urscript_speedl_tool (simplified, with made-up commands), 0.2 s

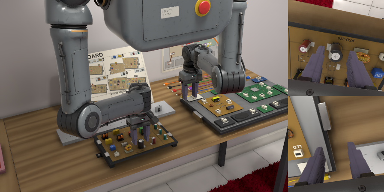R 192 747 1343, 0 100 0, -90 0 -45, 42. L -31 786 1067, -1 100 0, -89 0 -45, 41. Base. Camera 840, -1 49 87, 100 2 0

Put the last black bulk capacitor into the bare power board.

right: speedl(in_tool([0.000, 0.000, 0.000, 0.00, 0.00, 0.00]), a=5)
right: rq_move(142)
left: speedl(in_tool([0.000, 0.000, 0.000, 0.00, 0.00, 0.00]), a=5)
left: rq_move(143)
set_base([0.000, 0.000, 0.00])
